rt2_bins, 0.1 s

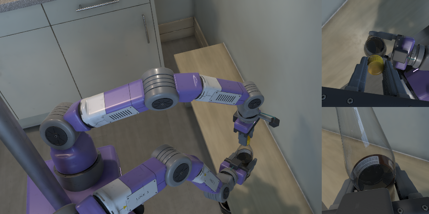R 608 140 93, 71 62 -34, 66 -75 0, 63. L 600 133 240, 0 0 -100, -76 -65 0, 31. Camera 275 -579 1329, 5 66 -75, 97 -21 -12

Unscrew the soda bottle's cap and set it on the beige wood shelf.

0 128 128 128 128 128 128 110 128 128 128 128 128 128 254
